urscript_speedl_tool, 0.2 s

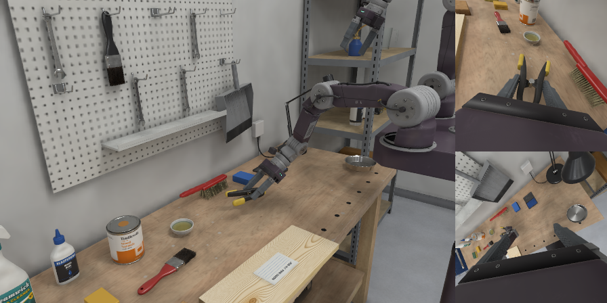R 498 113 1424, -41 91 11, 80 29 52, 110. L 69 625 1195, -72 63 -28, -37 -1 93, 58. Camera 710, -1 35 94, 100 3 0

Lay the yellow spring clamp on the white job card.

speedl(in_tool([0.000, 0.002, -0.001, 0.00, 0.00, 0.00]), a=5) # right
rq_move(0) # right
speedl(in_tool([0.046, -0.169, 0.014, 0.17, 0.00, -0.14]), a=5) # left
rq_move(143) # left
